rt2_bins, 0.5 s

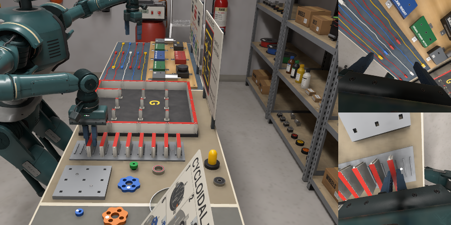R 313 -379 885, 0 0 -100, -100 1 0, 11. L 386 438 1037, 0 0 -100, 57 -82 0, 110. Base. Camera 532 -1289 1448, 3 89 -45, 100 -2 3

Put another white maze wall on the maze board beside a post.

0 128 128 153 128 128 128 255 128 128 128 128 128 128 0 128 128 128
